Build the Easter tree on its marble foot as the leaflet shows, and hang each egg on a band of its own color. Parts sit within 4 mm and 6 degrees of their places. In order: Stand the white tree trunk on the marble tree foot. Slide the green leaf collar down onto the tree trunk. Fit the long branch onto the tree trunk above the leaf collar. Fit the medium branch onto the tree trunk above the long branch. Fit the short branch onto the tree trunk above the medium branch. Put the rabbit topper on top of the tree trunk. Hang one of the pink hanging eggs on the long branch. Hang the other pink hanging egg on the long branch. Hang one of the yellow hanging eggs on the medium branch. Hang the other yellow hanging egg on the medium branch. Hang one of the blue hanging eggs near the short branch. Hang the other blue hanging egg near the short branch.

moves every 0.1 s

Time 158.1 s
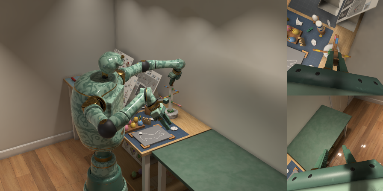C526 R534730630558580486476500403046e455705587 L557771871472590533574499567012e501720840

hold
hold
hold
hold
hold
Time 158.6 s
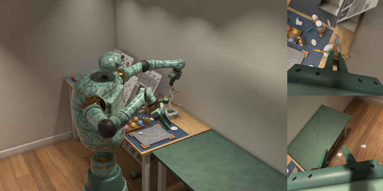C526 R534730630558580486476500403046e455705587 L557771871472590532574499567012e500720840

L500500499500500500524
hold
hold
hold
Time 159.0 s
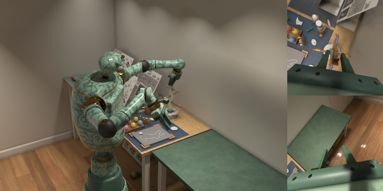C526 R534730630558580486476500403046e455705587 L557771871472590532574499567036e501720840

L500497500
L501493499
L502488497
L504481494
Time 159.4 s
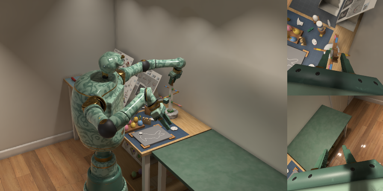C526 R534730630558580486476500403046e455705587 L558767870472590532574499567036e501719840

L505475493
L506473493
L505477493
L504483495
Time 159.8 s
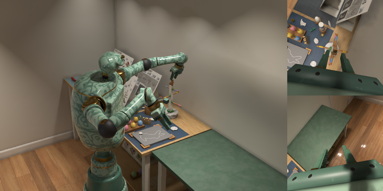C526 R534730630558580486476500403046e455705587 L560757866473591532574499567036e504715838

L502489497
hold
hold
hold
hold
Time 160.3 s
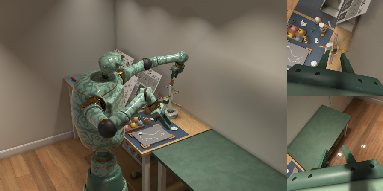C526 R534730630558580486476500403046e455705587 L561755866472590532574499567036e505714837

L502501494500501500500
L505504486500501500503
L508509475501502500500
L509515465503503500500
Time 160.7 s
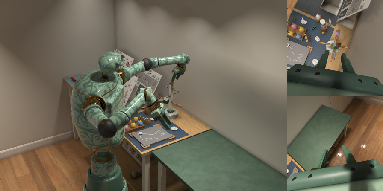C526 R534730630558580486476500403046e455705587 L564758858474590535576497565039e506715836

L503522459504503501500
L495527458504503503503
L484530462504502505500
L476531466504501505500
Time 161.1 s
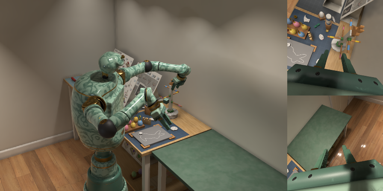C526 R534730630558580486476500403046e455705587 L560770841471586542579496561042e507718835

L469531468504501506500
L466529469505501507505
L463527470505501506500
L461525470505502506500
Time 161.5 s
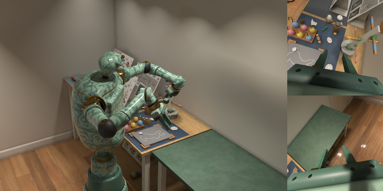C526 R534730630558580486476500403046e455705587 L548781828466580549581498559047e505720836

L460522472504503505500
L458521473504503505504
L456521475504502504500
L456521477503502504500
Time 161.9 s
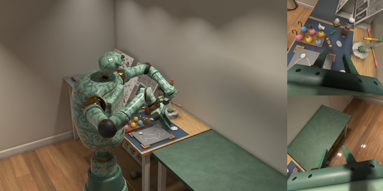C526 R534730630558580486476500403046e455705587 L530791816464574556583499555051e506723836

L455521479503503504500
L454521481503503503504
L453521482502502503500
L453521483502502503500
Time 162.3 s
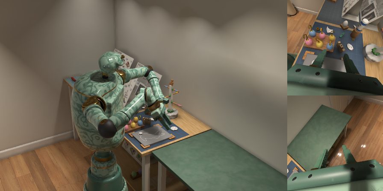C526 R534730630558580486476500403046e455705587 L508802806463569562586500551055e508727833

L453522483502503503500
L453522483502503503500
L454521483503502503500
L454521482503503503500
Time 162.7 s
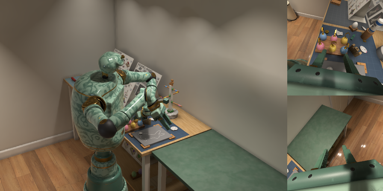C526 R534730630558580486476500403046e455705587 L487811798464565567589502546055e513737825

L457520483502503503500e506533475
L462518486502502503500
L472513490501501502500
L483508493
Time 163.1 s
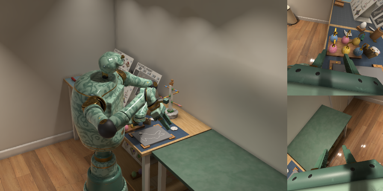C526 R534730630558580486476500403046e455705587 L474818793465562570590503543055e516750814

L492504497500500501500
hold
hold
L500499500
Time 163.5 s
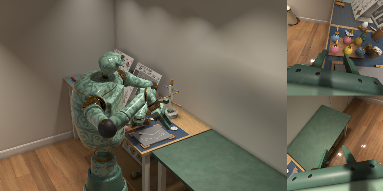C526 R534730630558580486476500403046e455705587 L472819792464561570590504543055e516751813

hold
hold
L500500500
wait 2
L498504503
L496509508
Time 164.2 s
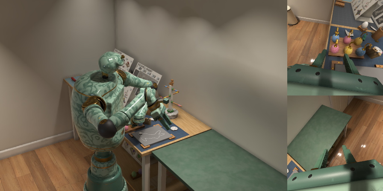C526 R534730630558580486476500403046e455705587 L472819793464561570590504543055e515752813

L494515514
L492520518
L491523520
L491524520
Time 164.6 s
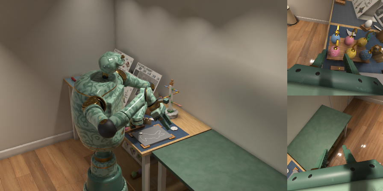C526 R534730630558580486476500403046e455705587 L468828800464561570590504543055e509755819

L492521518
L494517514
L496512509
L498507504
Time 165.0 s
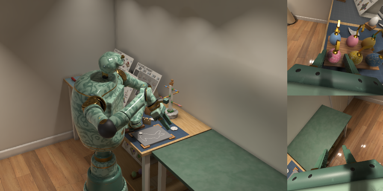C526 R534730630558580486476500403046e455705587 L465836807464561571590504543055e504758822

hold
L499500500
L499500500500500499497
hold
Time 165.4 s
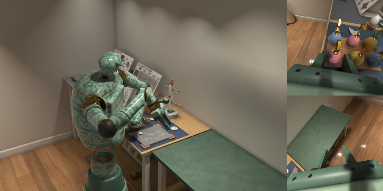C526 R534730630558580486476500403046e455705587 L465836807464561570590504543055e504758822

hold
L500499500500500500497
hold
L500500500500500500497
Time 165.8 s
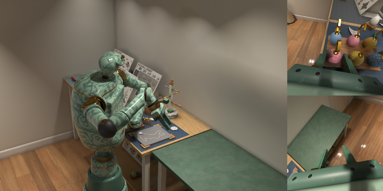C526 R534730630558580486476500403046e455705587 L465836807465561571590503543049e504758822

hold
L500500500500500500497
hold
L500500501500500500497
hold
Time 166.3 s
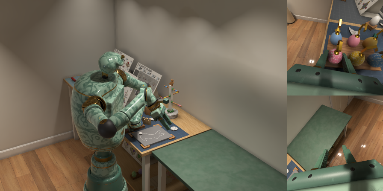C526 R534730630558580486476500403046e455705587 L465836807464561570590503543042e504758822

L500500500500500500497
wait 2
L500493501
L500485501
L500477500
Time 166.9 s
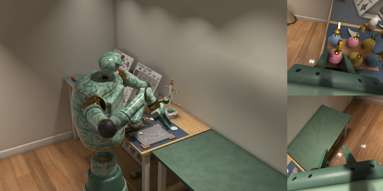C526 R534730630558580486476500403046e455705587 L465834807464561570590503543042e504756823

L500470500
L499467501e502483510
L500467501
L508467497500503501500
